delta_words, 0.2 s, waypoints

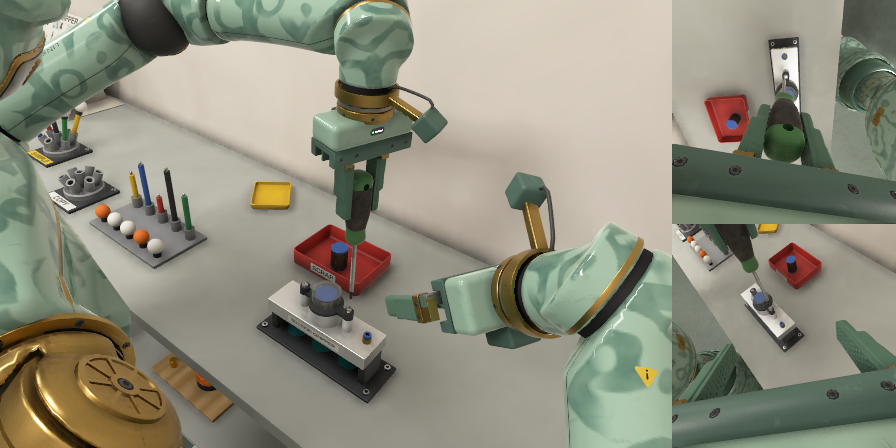R 133 346 379, -28 66 70, 93 0 38, 110. L 42 319 508, 0 100 0, -83 0 -56, 32. Base. Camera 614, 3 57 82, 100 -5 0

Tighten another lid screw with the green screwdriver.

R right 0 tipaway 0 open 1 L left 2 down 1 near 1 ccw 26 close 10 B500499500
